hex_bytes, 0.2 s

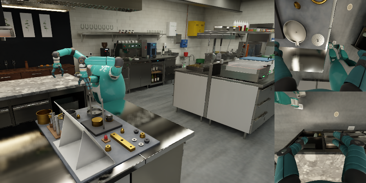R -887 440 2001, 0 100 0, -73 0 -68, 67, tips 0 -43 145, 12 42 146, -12 41 147. L -460 437 1520, -1 100 0, -67 0 74, 126, tips 0 101 126, 12 -102 129, -12 -102 129. Base. Camera 658, 0 30 95, 100 0 0

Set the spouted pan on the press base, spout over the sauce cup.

80080080080080080076F8008008008008008008008008008008008008008008000008008008008008008008008008009A48368FC
